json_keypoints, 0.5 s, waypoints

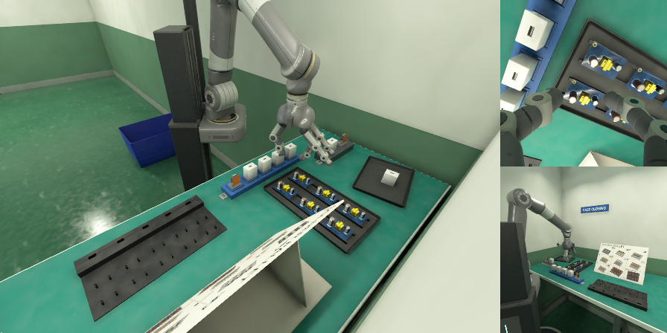R 331 -344 135, 4 -2 -100, 91 -42 4, 48, tips 0 -36 176, 30 123 158, 0 34 178, -30 124 157. Base. Camera 191 -987 564, 0 80 -61, 100 0 0
{"arm": {"points": [326.6, -342.1, 254.4, 300.1, -330.1, 133.2, 361.5, -358.4, 135.9], "thumb": [0.0, -36.5, 175.6], "index": [30.3, 123.5, 158.2], "middle": [0.0, 34.4, 178.1], "ring": [-30.3, 124.4, 157.3]}, "base": [0.0, 0.0, 0.000]}

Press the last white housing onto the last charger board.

{"arm": {"points": [467.7, -346.5, 253.8, 438.9, -349.0, 132.5, 506.4, -342.8, 135.3], "thumb": [0.0, -36.6, 175.5], "index": [30.3, 125.1, 156.4], "middle": [0.0, 34.5, 178.1], "ring": [-30.3, 123.9, 157.6]}, "base": [0.2, 0.0, 0.001]}
